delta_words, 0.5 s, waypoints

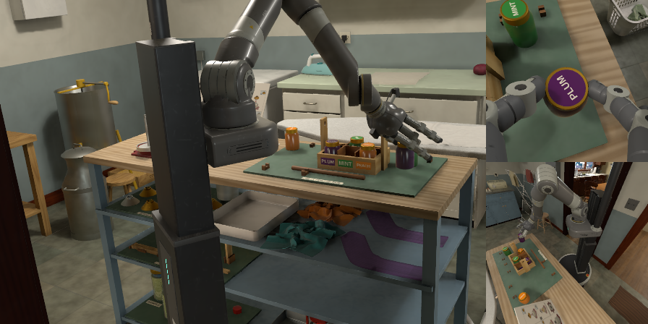R 460 499 1608, 57 71 42, 60 -1 -80, 40, tips 0 -33 176, 30 102 173, 0 30 178, -30 97 176. Base. Camera 645, -2 31 95, 100 8 0

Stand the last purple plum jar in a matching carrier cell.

R left 14 up 96 away 23 ccw 1 close 15t500515496i500497502m500478493r500497500 B500500499
